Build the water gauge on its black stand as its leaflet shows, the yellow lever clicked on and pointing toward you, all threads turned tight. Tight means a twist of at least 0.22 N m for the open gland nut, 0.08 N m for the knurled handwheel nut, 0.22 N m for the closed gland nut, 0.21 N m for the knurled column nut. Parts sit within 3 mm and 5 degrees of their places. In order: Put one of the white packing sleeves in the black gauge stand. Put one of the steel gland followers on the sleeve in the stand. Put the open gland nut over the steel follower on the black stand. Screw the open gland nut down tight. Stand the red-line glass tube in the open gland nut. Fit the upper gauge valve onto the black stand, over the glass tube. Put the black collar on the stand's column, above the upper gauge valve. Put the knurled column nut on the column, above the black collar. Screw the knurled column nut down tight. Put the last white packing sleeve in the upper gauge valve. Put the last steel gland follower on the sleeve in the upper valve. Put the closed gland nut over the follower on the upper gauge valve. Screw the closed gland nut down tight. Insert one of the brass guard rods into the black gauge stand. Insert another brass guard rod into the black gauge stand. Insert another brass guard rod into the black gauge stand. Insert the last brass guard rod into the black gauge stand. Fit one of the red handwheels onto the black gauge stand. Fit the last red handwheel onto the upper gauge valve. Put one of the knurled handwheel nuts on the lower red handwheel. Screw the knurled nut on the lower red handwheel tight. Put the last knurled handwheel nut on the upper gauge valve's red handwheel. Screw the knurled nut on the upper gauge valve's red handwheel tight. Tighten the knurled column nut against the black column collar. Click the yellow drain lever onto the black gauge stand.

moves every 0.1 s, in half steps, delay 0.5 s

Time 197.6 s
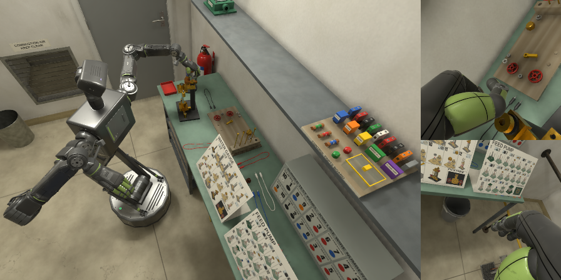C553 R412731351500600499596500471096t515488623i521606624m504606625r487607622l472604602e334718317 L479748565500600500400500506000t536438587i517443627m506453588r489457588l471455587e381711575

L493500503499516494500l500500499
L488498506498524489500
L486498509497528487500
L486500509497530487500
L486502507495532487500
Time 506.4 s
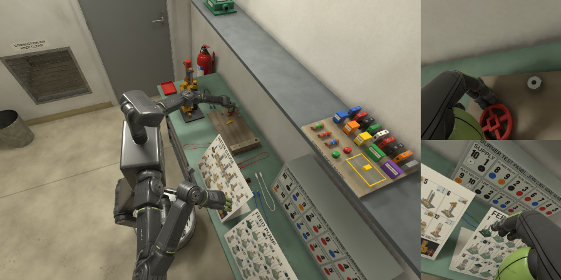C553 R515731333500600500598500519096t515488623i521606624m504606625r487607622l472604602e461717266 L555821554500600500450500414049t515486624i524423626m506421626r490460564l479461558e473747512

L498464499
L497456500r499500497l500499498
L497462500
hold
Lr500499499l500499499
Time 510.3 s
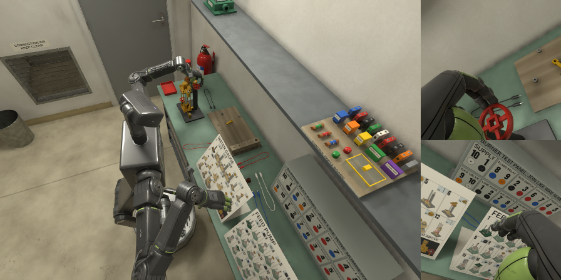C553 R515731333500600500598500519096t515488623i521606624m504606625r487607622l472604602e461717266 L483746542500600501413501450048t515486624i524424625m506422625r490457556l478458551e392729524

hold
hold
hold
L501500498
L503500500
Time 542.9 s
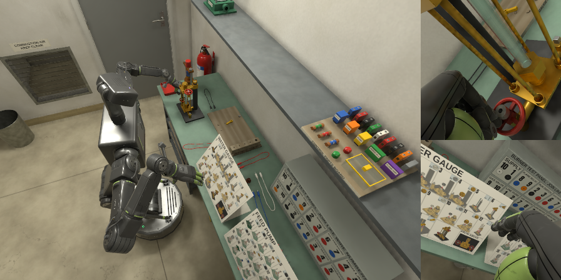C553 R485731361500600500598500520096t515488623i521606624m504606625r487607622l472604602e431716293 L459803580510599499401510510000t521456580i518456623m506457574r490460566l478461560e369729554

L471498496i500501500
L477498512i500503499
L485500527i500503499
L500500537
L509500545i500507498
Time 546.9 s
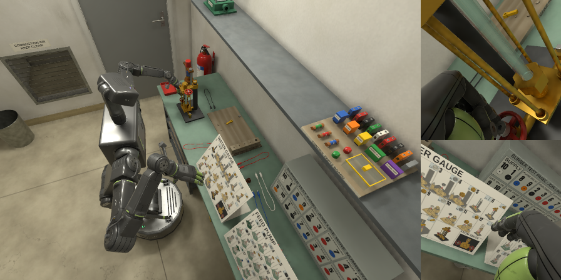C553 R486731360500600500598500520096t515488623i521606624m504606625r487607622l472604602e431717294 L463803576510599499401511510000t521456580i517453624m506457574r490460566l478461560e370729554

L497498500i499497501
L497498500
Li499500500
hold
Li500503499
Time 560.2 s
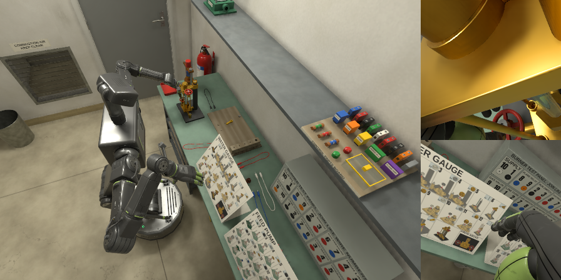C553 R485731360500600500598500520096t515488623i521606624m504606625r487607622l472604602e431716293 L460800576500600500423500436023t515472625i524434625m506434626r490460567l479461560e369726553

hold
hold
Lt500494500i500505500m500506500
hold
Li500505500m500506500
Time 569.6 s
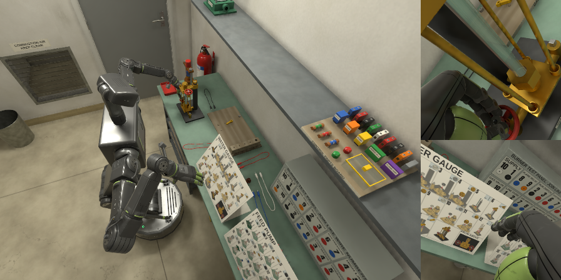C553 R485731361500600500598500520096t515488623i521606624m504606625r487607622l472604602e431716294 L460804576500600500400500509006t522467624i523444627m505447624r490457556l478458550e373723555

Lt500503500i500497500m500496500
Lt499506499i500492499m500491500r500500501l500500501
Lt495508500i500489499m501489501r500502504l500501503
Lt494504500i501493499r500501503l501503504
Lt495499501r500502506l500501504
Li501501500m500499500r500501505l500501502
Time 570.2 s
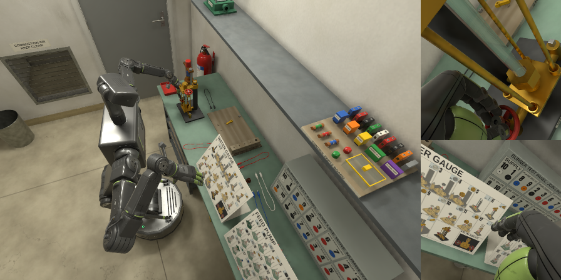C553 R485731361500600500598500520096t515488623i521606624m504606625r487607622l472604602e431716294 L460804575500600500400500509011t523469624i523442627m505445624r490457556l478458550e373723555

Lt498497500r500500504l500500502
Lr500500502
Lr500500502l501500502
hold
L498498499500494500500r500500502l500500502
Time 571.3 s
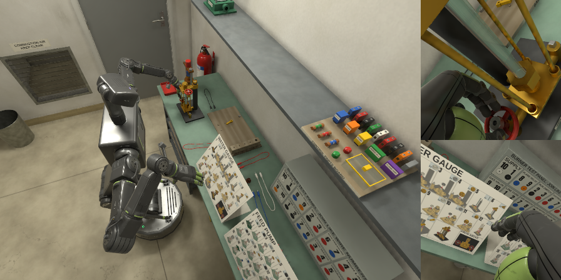C553 R485731360500600500598500520096t515488623i521606624m504606625r487607622l472604602e431716294 L460804575500600500400500501023t515472624i524434626m506434625r490459566l478461558e373722555

hold
hold
Li500502500
Lt500496500i500506500m501505500
hold
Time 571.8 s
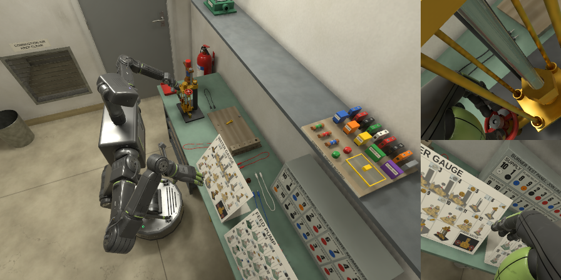C553 R485731360500600500598500520096t515488623i521606624m504606625r487607622l472604602e431716294 L460804575500600500406500466023t515472624i524434626m506434625r490459566l479461559e372718554

Li500506500
Lt500501500i500506500m500505500
Lt500502500i500506500m500505500
Li500503500m500505500
Li499501499m500505500
Lm500505500
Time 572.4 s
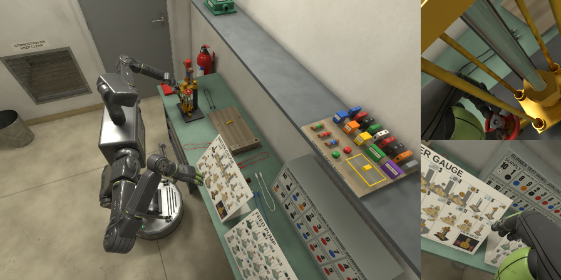C553 R485731360500600500598500520096t515488623i521606624m504606625r487607622l472604602e431716294 L460804575500600500406500465016t515470624i524439626m507438625r490459566l479461560e372718554

Lt500494499i499505499m499502499
Lt501484496i499510497m499506496r500500498l500500498
Lt502475492i498514495m499510494r500500497
Lt502478493m499509495l500500497
Lt502483494i497510496m499507496r500500497
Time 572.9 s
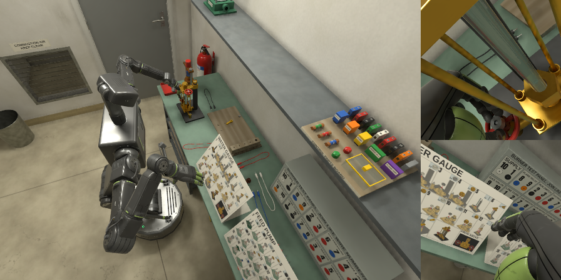C553 R485731360500600500598500520096t515488623i521606624m504606625r487607622l472604602e431716293 L460804576500600500406500465013t515472624i524443626m507444626r490459566l479461560e372718554

Lr500500497l501500498
Ll501499498
Lt501484495r500500497l501499498
hold
Li497511496m500507497r500500497l500500498
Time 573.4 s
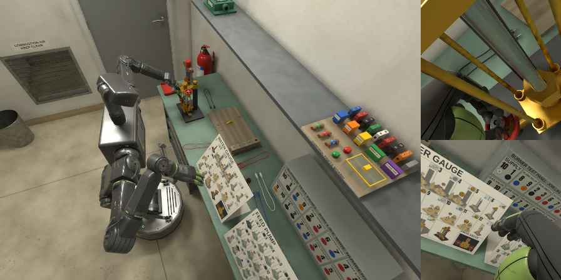C553 R485731360500600500598500520096t515488623i521606624m504606625r487607622l472604602e431716293 L460804575500600500406500465008t515469624i525445625m506445625r490459563l479460557e372718554

hold
L498498499500502500500t502482495r500499497l499500498
L498498499500508500500t502480493i497513495m500509496
L498498499500512500500t502482494i497512495m500508496l500499498
L498498499500512500500t501484495m500507497r499499499
L498500499500512500500i497511495l500499499
L498500499500514500500i497512495r499498499
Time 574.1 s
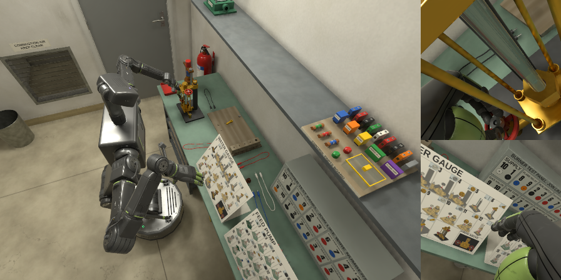C553 R485731360500600500598500520096t515488623i521606624m504606625r487607622l472604602e431716293 L460804575500600500406500465009t515469624i524445626m506445625r491460558l479460553e372718554

L498498499500514500500t501482494
L500498497500512500500t501480493i496514494m500508496
L500498497500512500500t502478492i496515494m500509496
L500498497500512500500t501484495i497513495m500505497
L500498497500512500500t501482494i497514494m500506497
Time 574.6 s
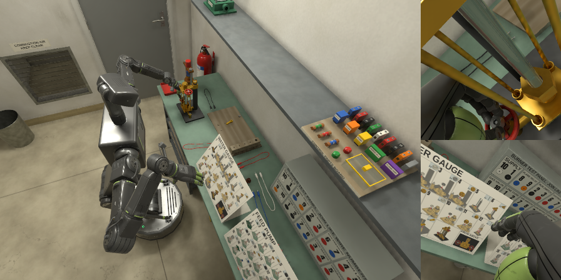C553 R485731360500600500598500520096t515488623i521606624m504606625r487607622l472604602e431716294 L460804575500600500403500475009t515469624i524445626m506445625r490458556l478458551e373718554

L498498496499514502500t500484495i497513495m500505498
L498498496499514502500t500483494i496514494
L498498496500512500500t500480493i496515494m499506497
L500498494500510500500t500478492i496517493m499507497
Lt499477491m500507496
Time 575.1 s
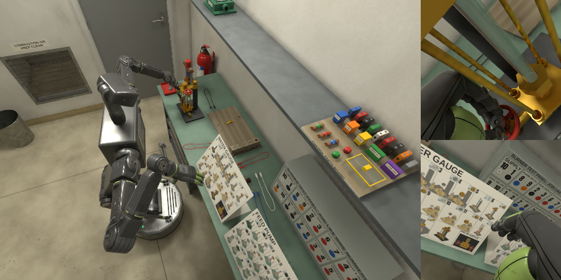C553 R485731361500600500598500520096t515488623i521606624m504606625r487607622l472604602e431716294 L460804576500600500401500487008t516469624i524444626m506446625r490457556l478458551e373719554

Li497518492m500507496
hold
hold
L498498496500504500500
L501498496498510499500
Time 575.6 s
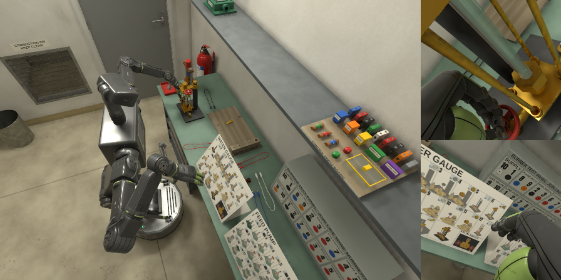C553 R485731361500600500598500520096t515488623i521606624m504606625r487607622l472604602e431716294 L460804576500600500400500497008t517469624i524444626m505447625r490457556l478458551e373720555

L501498496498512499500
L501498496500512500500
Lt501478492i493510496m500510495
hold
hold
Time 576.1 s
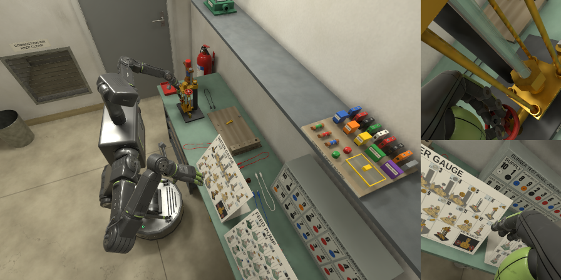C553 R485731360500600500598500520096t515488623i521606624m504606625r487607622l472604602e431716294 L459804576500600500400500499005t516467623i528448625m505446625r490457556l478458551e373720555

Lt500488496i498507497m500505497
Lt499500500i502503499m500500499
Lt500502500i501500499m500498500
Lt500504500i501497499m500496500
Lt499507500i501488500m500490501r500501502l500501501
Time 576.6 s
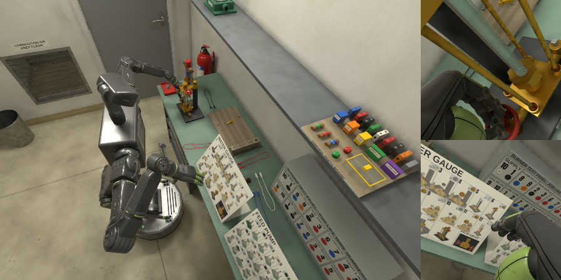C553 R485731360500600500598500520096t515488623i521606624m504606625r487607622l472604602e431716294 L459804576501600500400501506007t518467624i526444626m505446625r490457556l478458551e373721555

Lt498507500i500487499m501488500r501504504l501503503
Lt498503500i498492500r500501505l500501504
Lt498498500i497498500m501497500r500501503l501501503
L500498500500490500500i497501501r500500506l501500506
L499498502502472501500
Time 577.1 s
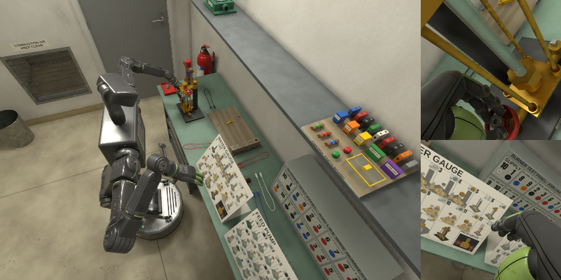C553 R485731360500600500598500520096t515488623i521606624m504606625r487607622l472604602e431716293 L460804575500600500400500506015t517472624i528441625m505441625r490457556l478458551e374721555

L499498502502458501500
L500496500500456500500r500500502
L500496497500456500500
L500498500500456500500e506484500
L500498500501454498500
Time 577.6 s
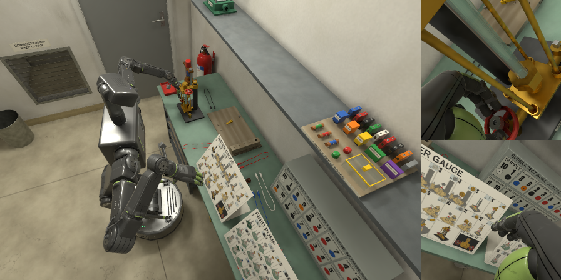C553 R485731360500600500598500520096t515488623i521606624m504606625r487607622l472604602e431716293 L460804575500600500400500496024t515473624i525434626m506434625r490460564l479461558e373720555

L500498500501450498500
L502496501501450498500
L502496501501468498500
hold
hold
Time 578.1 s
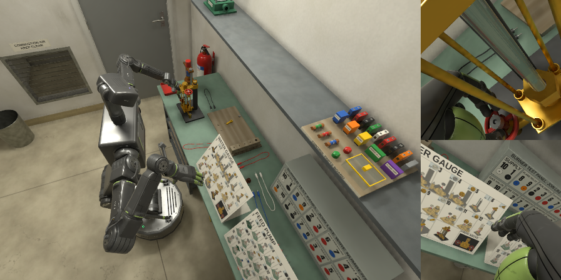C553 R485731360500600500598500520096t515488623i521606624m504606625r487607622l472604602e431716293 L459804575499600499410499456024t515473624i524434626m506434625r490460566l479461559e374716554

L498500499i499502500
Lt500497501i499506500m500504501
hold
Lt500496500i500506499m500505500
Lt500499500i500506500m500506500
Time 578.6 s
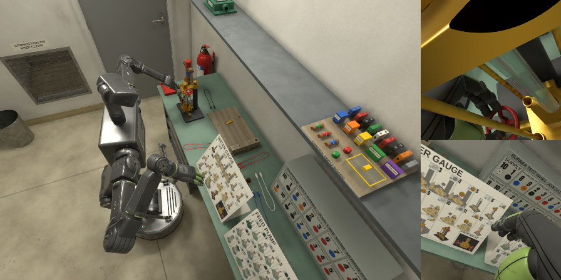C553 R485731360500600500598500520096t515488623i521606624m504606625r487607622l472604602e431716293 L460804575501600500423500437024t515473624i524434626m506434625r490460566l479461559e374718555

Li500505500m500506500
Li500505500m500505500
Li500500499m500506499
Lm500506499
Lt501491498i499505499m500503499
Lt501482495i498510498m499506497r500500498l500500498
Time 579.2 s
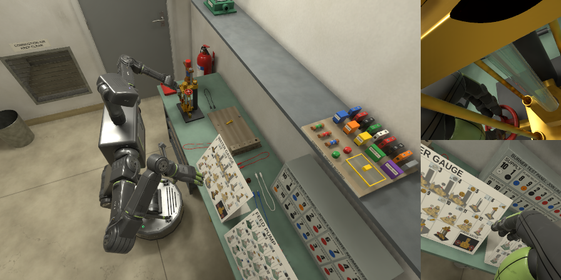C553 R485731360500600500598500520096t515488623i521606624m504606625r487607622l472604602e431716294 L460804575500600500423500437014t515471625i524442626m506440626r490460566l479461559e374718555

Li498510497r500500497
Lt502482494i498510496m499507496l501500497
Lt503481494i498511496m500508496r500500497
Lr500500497l501499498
Lm500507496l500500498
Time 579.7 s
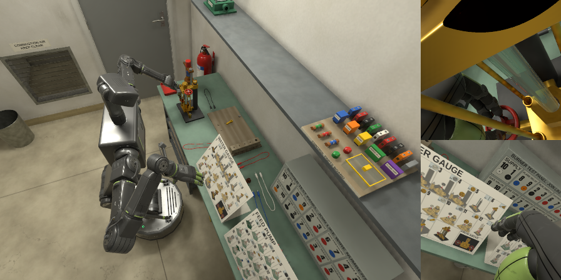C553 R485731360500600500598500520096t515488623i521606624m504606625r487607622l472604602e431716294 L460804576500600500423500437011t515470625i524443626m506445626r490460566l479461559e374718555

Lr500500497l500500498
hold
L501498498500508500500r500499497l500499498
L500498497499524502500
L500498497499534502500
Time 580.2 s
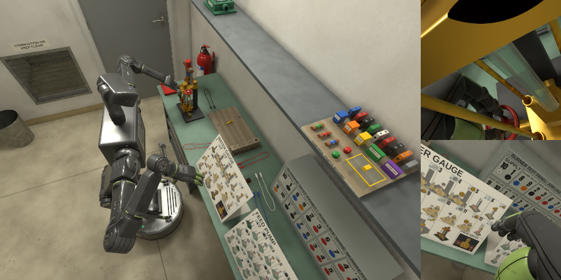C553 R485731360500600500598500520096t515488623i521606624m504606625r487607622l472604602e431716294 L460804575501600500423500437009t515469624i524445626m506445625r490460561l479460555e374718555

L500498497500538500500r499499498l500499498
L500498497500538500500t501480493i497512495
L501498496500538500500t499482494m500506497
L501498496500528500500t498480493i497514494m500506497r500498499
Lt497477491i496515493m500507496
Lt497475490i496517493m500507496
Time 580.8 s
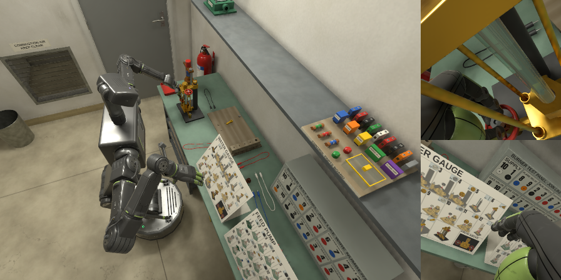C553 R485731360500600500598500520096t515488623i521606624m504606625r487607622l472604602e431716294 L459804576500600499412499452008t517468625i524444626m506446625r490459558l479459553e374716554

hold
L501498496500502500500t496475490
L501498496500510500500i495516493
L501498496500522500500
L501498496500530500500
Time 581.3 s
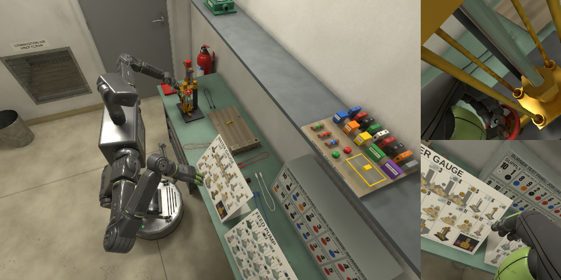C553 R485731361500600500598500520096t515488623i521606624m504606625r487607622l472604602e431716294 L459804576500600500404500473008t519468624i525443626m506447624r490457556l478459551e374715554

L502498494499534502500
L502498494499534502500t494476490m500507497
L501498493498534499500
L501496493498526499500
Li493517493m500504498
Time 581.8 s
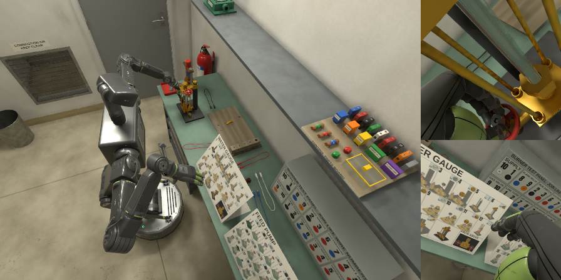C553 R485731360500600500598500520096t515488623i521606624m504606625r487607622l472604602e431716294 L459804576500600500401500483007t519467624i527444626m506447624r490457556l478459551e374716554

hold
Lt505479492i494519492
L499496492t509483494
Lt506494499i499509497m500501500
Lt502502501i500499500m500499500
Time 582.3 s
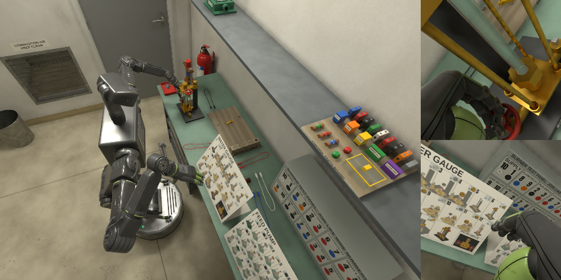C553 R485731361500600499598500520096t515488623i521606624m504606625r487607622l472604602e431716293 L460804576500600500400500508006t514467624i527443626m506449624r490457556l478459551e375720555

Lt502504500i500496500m500497500
Lt501505500i500495500m500495500
Lt504510501i500490499m500487500r500502502l500501501
Lt508511502i500492499m500484501r500501504l500501503
Lt510511502i500495499m500486501r500502507l501503504
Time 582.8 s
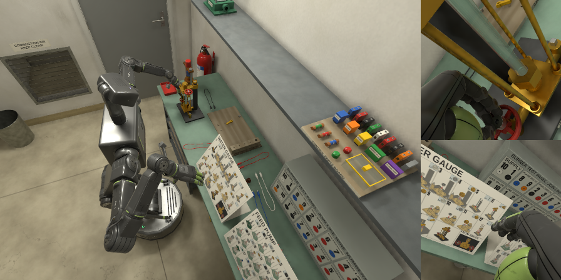C553 R485731361500600500598500520096t515488623i521606624m504606625r487607622l472604602e431717293 L460804576501600500400501509001t506462622i523443626m506450624r490457556l478459551e375720555

Lt507504502i500499500m500495501r500501506l501501505
Lt502498501i500501500m500501501r500500504
Lr500500502l500500503
Lr500500502
Lt500498500l500500502
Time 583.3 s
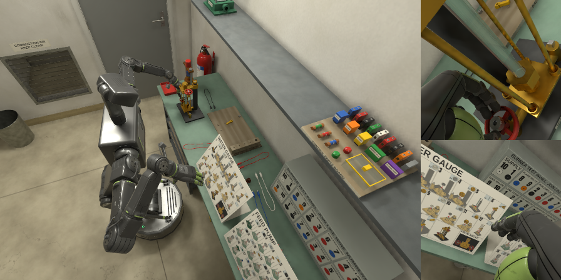C553 R485731360500600500598500520096t515488623i521606624m504606625r487607622l472604602e431716293 L460804575500600500400500509027t513475623i523433625m506433624r490458559l478460554e375720555

Lr500500502
L498498499500488500500r500501501
L497500500502468501500r500501501
L497498500502456501500
L500496500501458498500
L501496498501460498500
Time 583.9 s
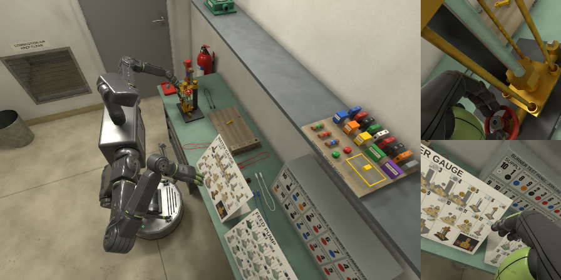C553 R485731360500600500598500520096t515488623i521606624m504606625r487607622l472604602e431716293 L460804575500600500400500509024t515473624i523434625m506434625r490459565l478461558e375720555

L501498498500464500500
L501498498500476500500
hold
hold
hold
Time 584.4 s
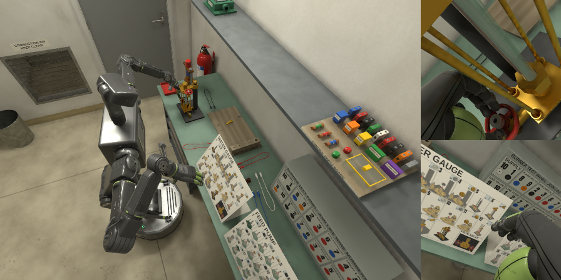C553 R485731360500600500598500520096t515488623i521606624m504606625r487607622l472604602e431716294 L459804576500600500402500479023t515472624i523434625m506434625r490460566l478461559e375714554

L500498500t500495500i500504500m500505500
hold
Li500504500m500505500
Lt500501500i500504500m500505500
Li500504500m500505500
Li500504500m500505500
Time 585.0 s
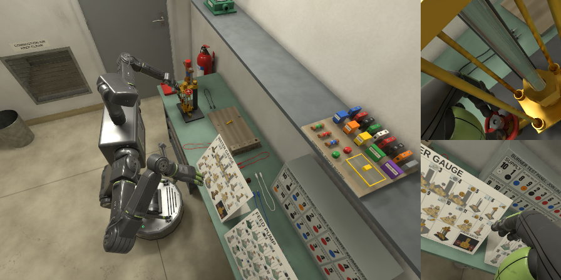C553 R485731360500600500598500520096t515488623i521606624m504606625r487607622l472604602e431716294 L460804575500600500406500465023t515472624i523434625m506434625r490460566l478461559e375714554

Li500505500m500505500
Li500505500m500506500
Lt500498500i500502500m500501500
Lt501488497i499503498m500504497r500500499
Lt502479494i498507497m499508495r500500497l501500498
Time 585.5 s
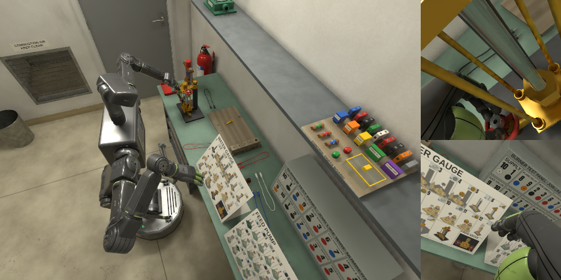C553 R485731360500600500598500520096t515488623i521606624m504606625r487607622l472604602e431716294 L460804575500600500406500465014t515471625i523441625m506442626r490460566l478461559e375714554

Lt503472490i498511495m499512493
Lt503475490i498512495r500500497l501500497
Lt502475491i498513495m500513494r500500497
Lt502478492i498512495m500512494r500500497l500500498
Lt500483495i498510497m499509496r500500497l500500498
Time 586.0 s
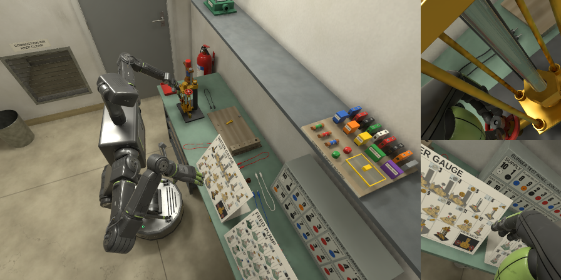C553 R485731360500600500598500520096t515488623i521606624m504606625r487607622l472604602e431716294 L460804575500600500406500465010t515469624i523443625m506445625r490460565l479461559e375714554

Lt501479493i497511496m498510495r500500497l500499498
Lt501478492l500499498
Lt502477491m500511494r500499497l500499498
Li497512495l500499498
Lt502476491
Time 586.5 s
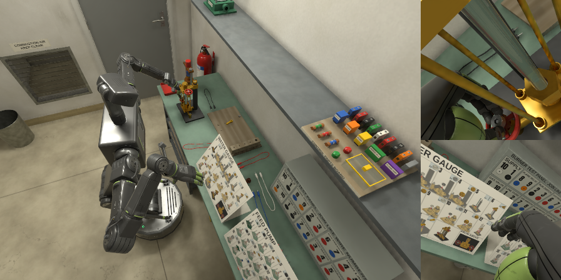C553 R485731361500600500598500520096t515488623i521606624m504606625r487607622l472604602e431716294 L459804576500600500406500465009t515469624i525443625m507446625r490460561l479461555e375714554

L501498496500506500500t502474490i497513494m498512493r499499499l500499499
L500498494500510500500m498512494l500499499
L500498494500512500500i498513495r499498499
L500498497500512500500t504481494i498510497m500509496
L500498497500512500500t504480493i498511496m500509495
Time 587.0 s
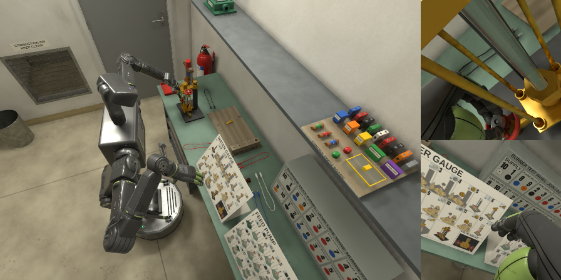C553 R485731361500600499598500520096t515488623i521606624m504606625r487607622l472604602e431716294 L460804576500600500406500465009t515468624i524443625m507446625r491459557l478459552e375714554

L500498497499514502500t504477492i497512495m499510495
L501498496499514502500t504475490i497514494m499511494
L500498494500512500500t503477492i498513495m499510495
L498498496500512500500m500509495
L500498494500512500500t503475490i498514494m500510494
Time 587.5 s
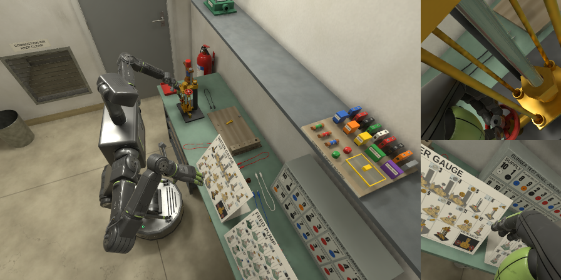C553 R485731361500600500598500520096t515488623i521606624m504606625r487607622l472604602e431716294 L460804576500600501403500475009t515468624i524443626m506446625r490458556l478458551e375714554

L500498494500512500500
L500498494497514500500
L501498493497514500500
L501498493500512500500
L499498492500508500500
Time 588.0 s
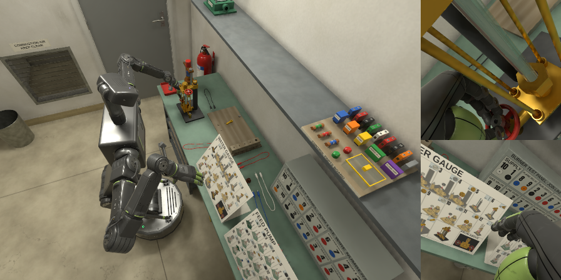C553 R485731361500600499598500520096t515488623i521606624m504606625r487607622l472604602e431716294 L460804576500600501401500487008t516468624i525443625m506447625r490458556l478458551e375716555

Lt499475491i496515494m498509495
hold
hold
hold
L501498496
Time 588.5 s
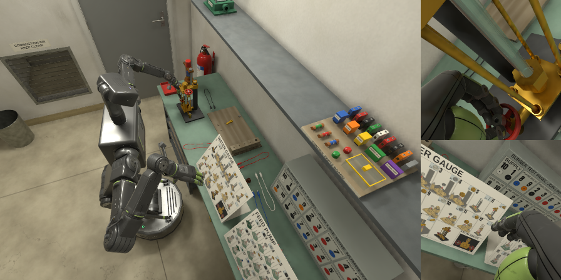C553 R485731361500600499598500520096t515488623i521606624m504606625r487607622l472604602e431717294 L459804576500600501400501497008t518468624i525442625m507447625r490458556l478458551e374717555

hold
L501498496499506502500
L501498496499514502500
L501498496500518500500
L501498496500520500500
